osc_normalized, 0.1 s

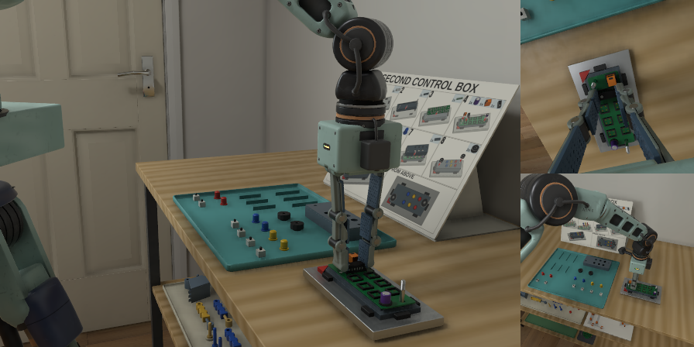R 632 56 53, 0 0 -100, 79 61 0, 27. Base. Camera 708 -655 338, -28 93 -24, 96 29 0

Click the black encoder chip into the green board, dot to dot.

[0.000, 0.000, 0.000, 0.000, 0.000, 0.000, 1.00, 0.000, 0.000, 0.000]
